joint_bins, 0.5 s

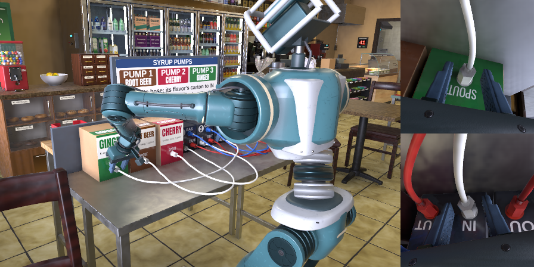R joints 90 42 -123 70 -117 37 -131, 658 -363 841, 58 -15 -80, 0 98 -19, 40. L joints 95 46 -124 89 -120 37 -116, 605 285 854, 56 -2 -83, 1 100 -2, 40. Torso joints 391. Base. Camera -461 844 1326, 70 -66 -27, -68 -73 2

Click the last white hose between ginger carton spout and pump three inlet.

171 167 126 184 153 158 109 94 163 163 136 177 151 166 107 94 128 128 128 128
